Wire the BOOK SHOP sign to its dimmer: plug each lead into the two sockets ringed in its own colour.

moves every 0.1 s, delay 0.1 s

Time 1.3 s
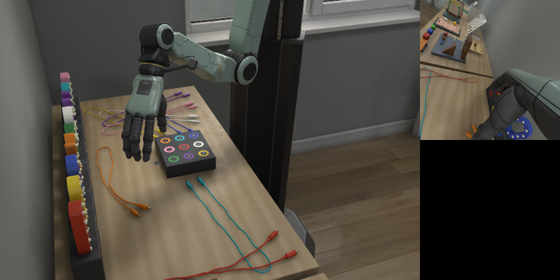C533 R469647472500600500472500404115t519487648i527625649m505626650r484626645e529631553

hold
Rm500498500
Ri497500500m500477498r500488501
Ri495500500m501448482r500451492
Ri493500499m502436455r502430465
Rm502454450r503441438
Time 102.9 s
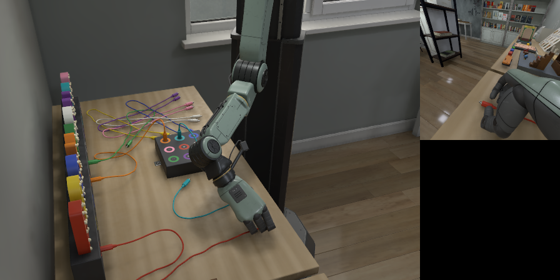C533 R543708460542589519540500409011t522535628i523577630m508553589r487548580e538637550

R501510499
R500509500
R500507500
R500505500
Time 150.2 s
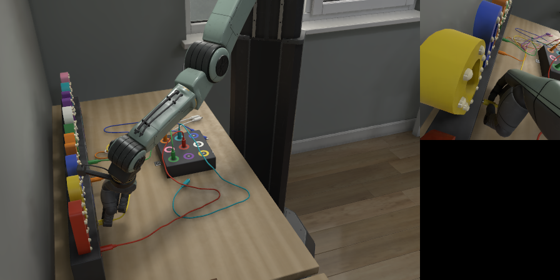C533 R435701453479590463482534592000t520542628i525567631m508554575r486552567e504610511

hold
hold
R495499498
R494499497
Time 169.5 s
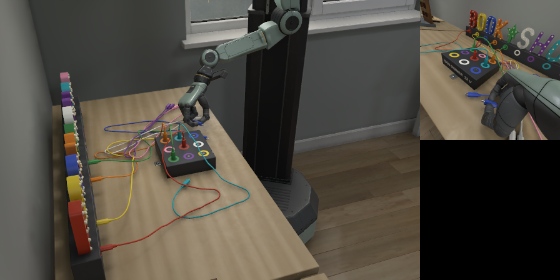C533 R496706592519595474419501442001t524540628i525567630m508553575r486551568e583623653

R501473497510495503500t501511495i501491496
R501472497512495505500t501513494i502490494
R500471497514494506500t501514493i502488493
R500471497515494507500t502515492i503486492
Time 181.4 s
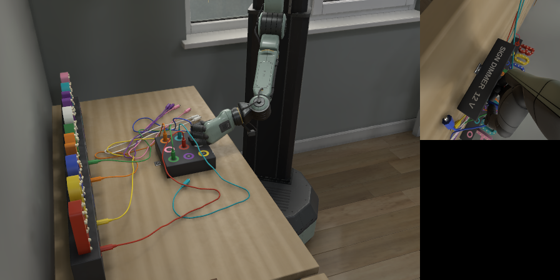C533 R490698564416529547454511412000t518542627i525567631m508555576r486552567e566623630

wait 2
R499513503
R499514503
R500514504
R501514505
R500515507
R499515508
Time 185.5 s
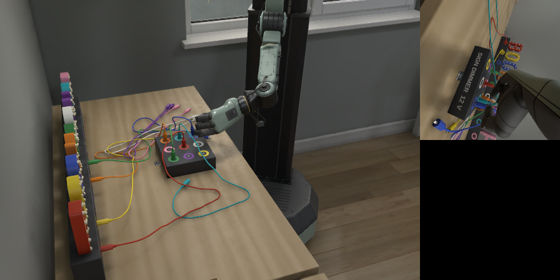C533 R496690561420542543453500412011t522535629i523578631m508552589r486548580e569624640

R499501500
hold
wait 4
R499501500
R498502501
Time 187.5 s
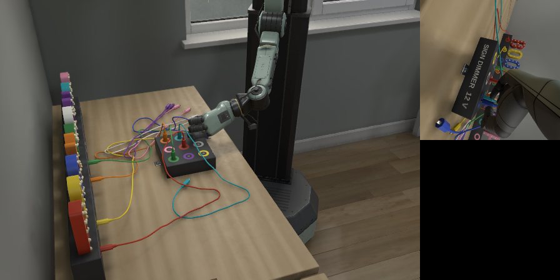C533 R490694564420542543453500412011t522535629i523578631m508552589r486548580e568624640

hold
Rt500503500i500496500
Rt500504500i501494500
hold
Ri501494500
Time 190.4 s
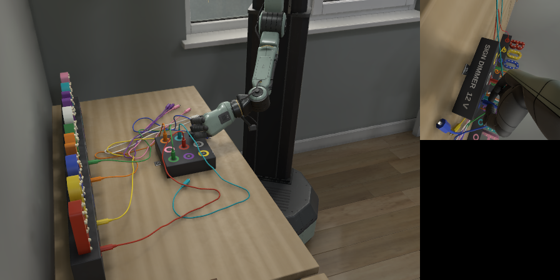C533 R490695564419541542454499411000t521541629i524567632m508554576r486552567e568624640

R501507502
R501508502
R500507501
R500507501
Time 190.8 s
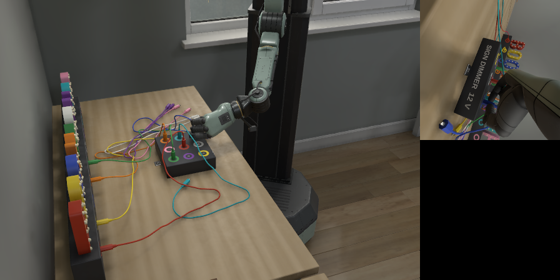C533 R490696564419540542454499411000t521541628i524567632m508554576r486552567e568624639

R500508501
R500508501
R500510501t503518491i504481488
R500511501
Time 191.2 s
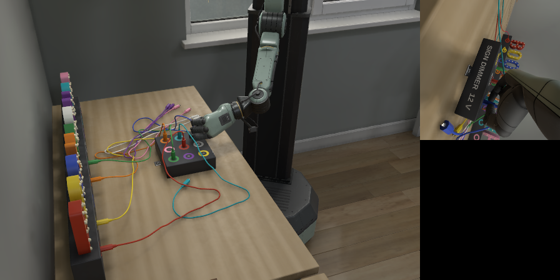C533 R491696564419540542454498411000t520542628i524567632m508554576r486552567e568624638

R500510501
hold
R499508501
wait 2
R499504501t504509496i502490494
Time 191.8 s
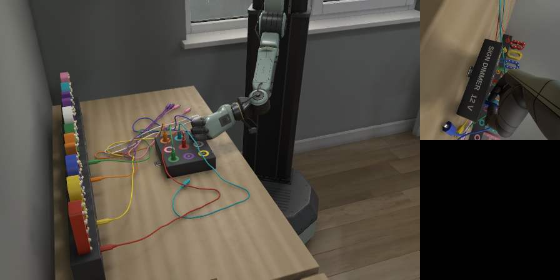C533 R491697564419541542454498411000t517542628i525567632m508554576r486552567e567624638

R499501501t501500500i500499500
R499501501t500499500i500501500
Rt500499500
R500500501t500499500i500501500
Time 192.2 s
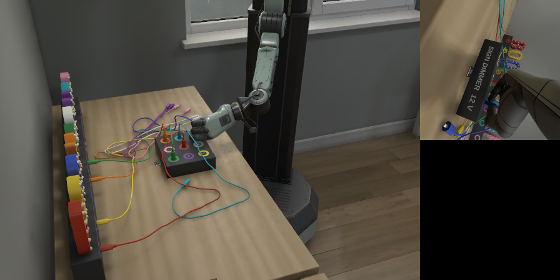C533 R491697564419541542454499411001t518541628i524568632m508554576r486552567e568624638

R501499500t500499500i500501500
R504499498t500494501i499505500m500500501r500500501
R507497497t502492501i499511498m500499506r500498505
R511491495t503495500i499509498m500500507r500499506
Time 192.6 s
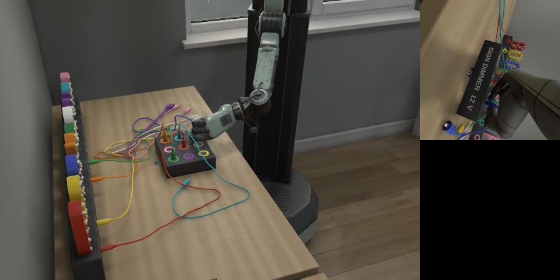C533 R492697564419541542454499411007t518537628i524572632m508554576r486552568e568624638

R513486493t504499500i500504499m500500507r500499506
R513483493t503502500i500499500m500500507r500499506
R511483495m500499506r500498505
R508487496r500498504
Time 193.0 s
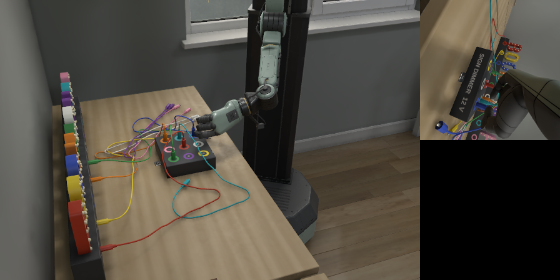C533 R497690561419541542454499411012t522535629i523578630m508553586r486550576e569624640

R504492497m500500502
hold
R500499500r500500501
hold
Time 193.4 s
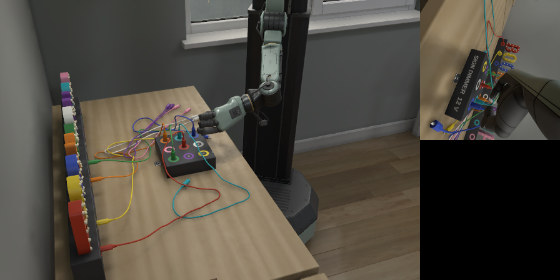C533 R499687560419541542454499411010t522536629i523577630m508552589r486548579e569624641

hold
hold
R500493500
R500485500
R500478501500499497500
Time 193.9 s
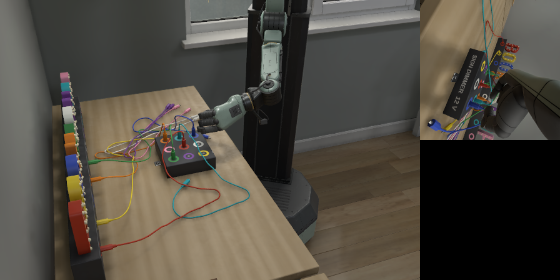C533 R499685560419541542454499411010t522536629i523577630m508552589r486548580e569624642

R499474504500497494500
R497473509501495490500
R496474513502494488500
R495479518503496486500
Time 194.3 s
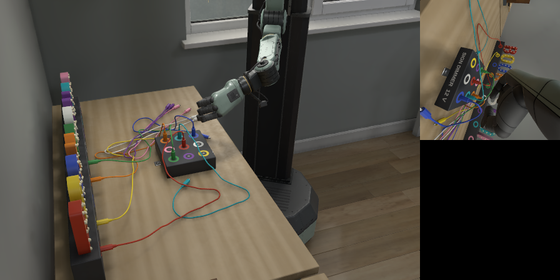C533 R498675563422550538459505409010t522536629i523577630m508552589r486548580e571624650

R493487522506499484500
R493493523507499483500
R493496522506497483500
R494498522505495483500
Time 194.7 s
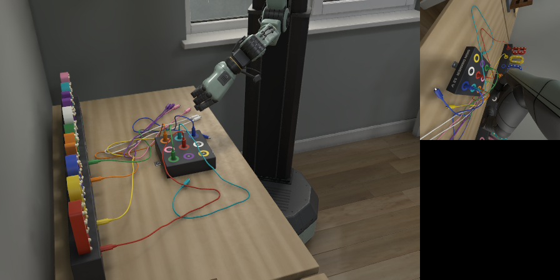C533 R496670572435565539466521408010t522536629i523577630m508552589r486548580e573624657

R494499522502493483500
R494500522500492483500
R494500521499492483500
R494500521498491484500
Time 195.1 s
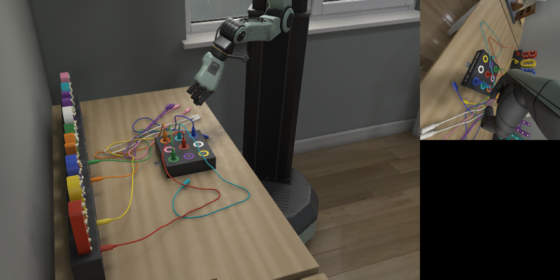C533 R495670582450579534483530406010t522536629i523577630m508552589r486548580e577624658

R494500521498491485500
R494501523497491486500
R493502526495491488500
R493503528494491489500
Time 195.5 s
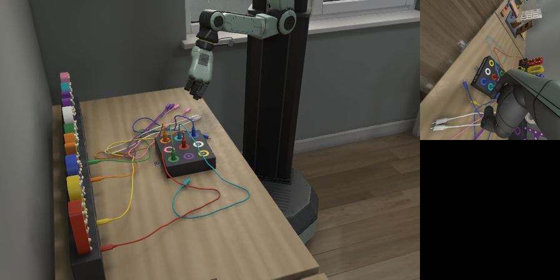C533 R493671591464590523503526404010t522536629i523577630m508552589r486548580e578624654

R493505528496492488500
R492508527499491485500
R492511526501491483500
R492514524502491483500
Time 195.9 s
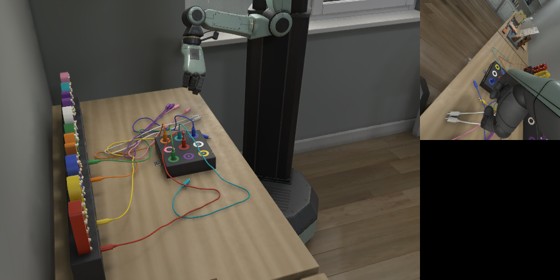C533 R490674603480597513521517404010t522536629i523577630m508552589r486548580e573624649

R494519520502491483500
R495524516502491483500
R497527510503492484500
R498527504502493485500
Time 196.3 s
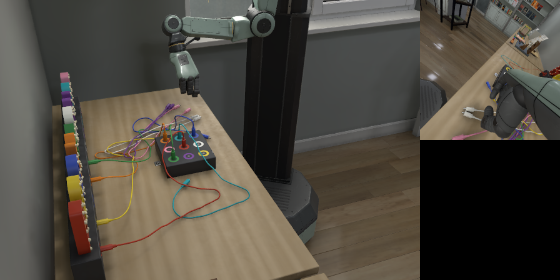C533 R489683611503599513538511408010t522536629i523577630m508552589r486548580e557623646

R499527502501493487500
R499525501501494489500
R500524501501494490500
R500523501501495492500
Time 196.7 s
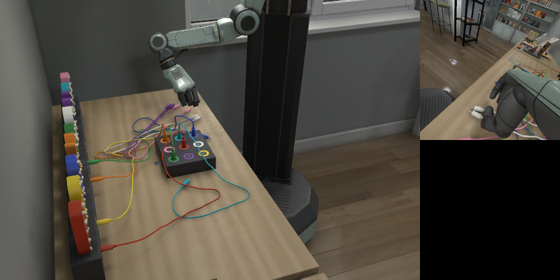C533 R489694612521596516549504413010t522536629i523577630m508552589r486548580e542620643

R500522501501497494500
R500518500500498496500
R500514500
R500509500
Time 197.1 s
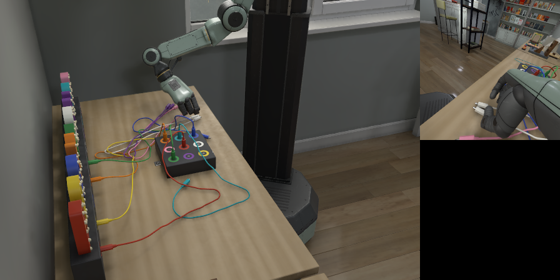C533 R489703613529594518553499415010t522536629i523577630m508552589r486548580e530616641

R500504500
hold
hold
hold
hold
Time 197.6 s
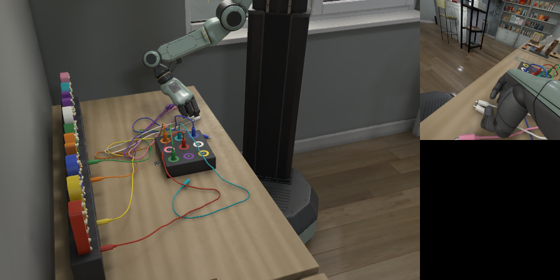C533 R489705613529594518553500415010t522536629i523577630m508552589r486548580e528615641

hold
R504502498501497500500
R508504496501495500500
R510504495500493500500
R510505495500492500500
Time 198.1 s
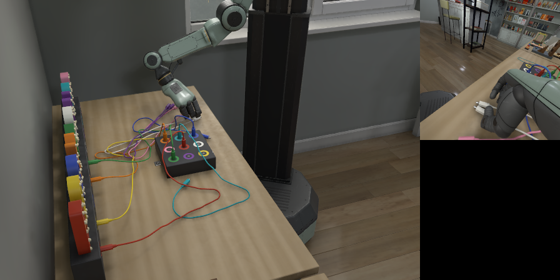C533 R491706612528594520556500417010t522536629i523577630m508552589r486548580e529615640

R509508495500492500500
R507509496500493499500
R505509498500495499500
R502508499500497500500
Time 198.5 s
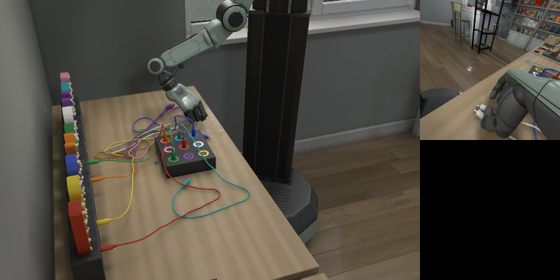C533 R495709610526594523566500425010t522536629i523577630m508552589r486548580e528614637

R502505498500500501500
R505504496500503500500
R506503495t498497503
R506504495500502500500
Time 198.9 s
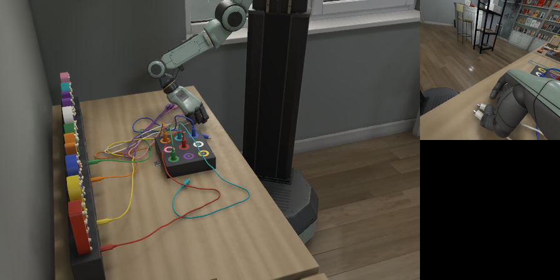C533 R496711609526594523566501425008t524538626i523577630m508552589r486548580e528614636

R507504495500502500500t497496504
R507505495
R507506495500502499500t497495505
R507507495t496495505
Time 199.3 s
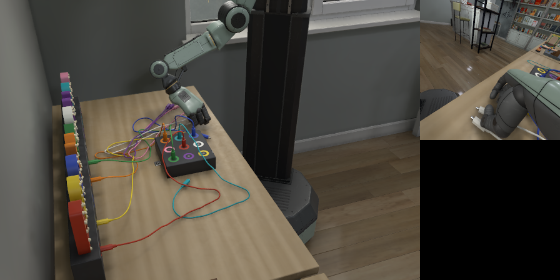C533 R498711607525594523564501424009t524537627i523577630m508552589r486548580e531615636

R505509498
R503511500t495494505
R501511502
R500512503t494490506
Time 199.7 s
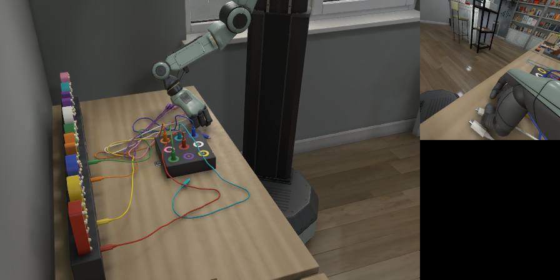C533 R499711605526594523563502423006t524540627i523577630m508552589r486548580e531616636

Rt493489507
Rt493487507
Rt492485508
Rt491485508
